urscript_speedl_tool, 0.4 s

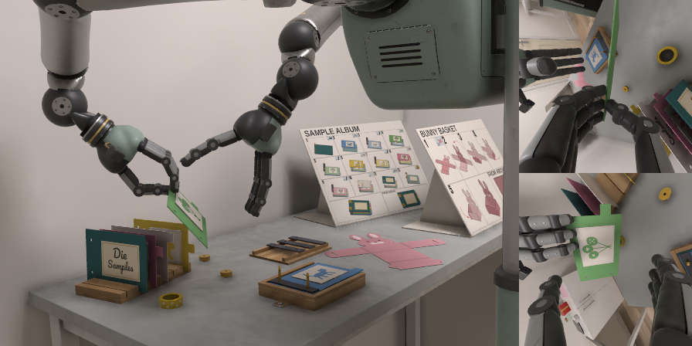R -73 159 1010, -61 77 -17, 74 64 21, 126, tips 0 -76 145, 23 74 146, 0 73 147, -23 74 146. L -176 165 1048, 72 67 16, -68 73 0, 0, tips 0 8 144, 23 -6 146, 0 -6 146, -23 -7 146. Base. Camera 376, -1 14 99, 100 4 0

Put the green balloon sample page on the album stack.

speedl(in_tool([-0.002, -0.002, 0.001, 0.00, 0.00, 0.00]), a=5) # right
rq_move(0) # right
set_thumb([0.000, 0.000, 0.000]) # right
set_index([0.000, 0.000, 0.000]) # right
set_middle([0.000, 0.000, 0.000]) # right
set_ring([0.000, 0.000, 0.000]) # right
speedl(in_tool([0.013, -0.062, 0.017, 0.14, -0.06, -0.38]), a=5) # left
rq_move(254) # left
set_thumb([0.000, 0.000, 0.000]) # left
set_index([0.000, 0.000, 0.000]) # left
set_middle([0.000, 0.000, 0.000]) # left
set_ring([0.000, 0.000, 0.000]) # left
set_base([0.000, 0.000, 0.000])
